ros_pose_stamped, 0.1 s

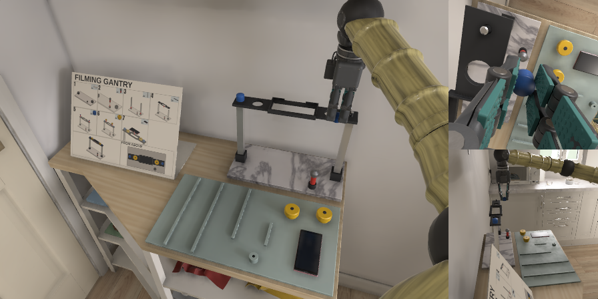R 931 -125 294, -1 0 -100, -97 -26 1, 20. Camera 232 -277 765, 61 44 -66, 56 -83 -5
pose: {position: {x: 0.9312, y: -0.1252, z: 0.2943}, orientation: {x: 0.794, y: -0.608, z: -0.005, w: 0.002}}
gripper: {position: 0.0196}

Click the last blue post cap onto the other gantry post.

pose: {position: {x: 0.9720, y: -0.1325, z: 0.2996}, orientation: {x: 0.794, y: -0.608, z: 0.000, w: 0.002}}
gripper: {position: 0.0003}
